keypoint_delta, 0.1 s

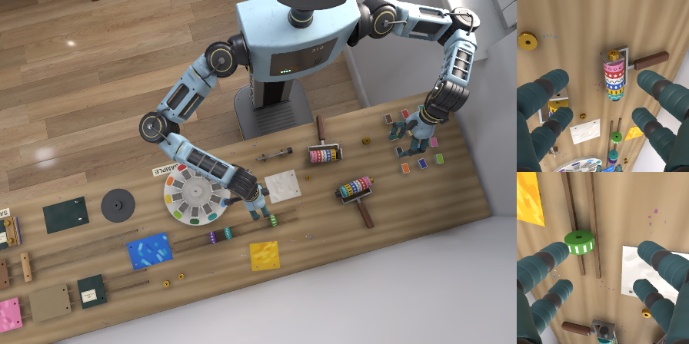R 11 1048 15, 24 94 -26, -21 31 93, 54, tips 19 -35 131, 19 36 132, -19 35 131, -19 -36 131. L 472 963 210, -16 91 -39, 26 -35 -90, 54, tips 19 35 131, 19 -35 131, -19 -35 131, -19 35 131. Base. Camera 1164, 0 99 12, 100 0 0

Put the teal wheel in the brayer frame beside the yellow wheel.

R440503460501499498498501497t500500500i500500500m500500500r500500500 L500500500501498496499502504t500501500i500500500m500500500r500501500 B500500500
